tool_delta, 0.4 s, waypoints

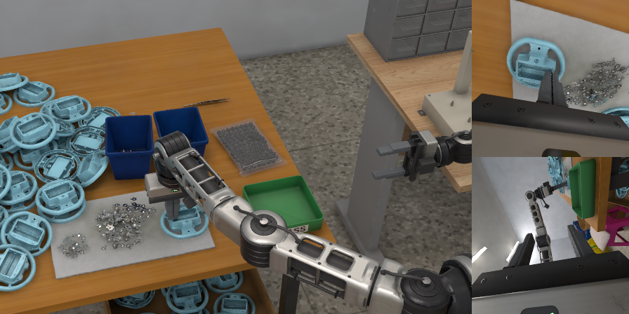R 363 1169 1305, -96 0 -29, 0 100 0, 60. L -100 1261 1224, -3 99 10, -96 0 -29, 1. Camera 1304, 2 66 75, 100 -3 0

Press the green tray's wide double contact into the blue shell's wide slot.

R500500501500500500500 L501501504500500500499
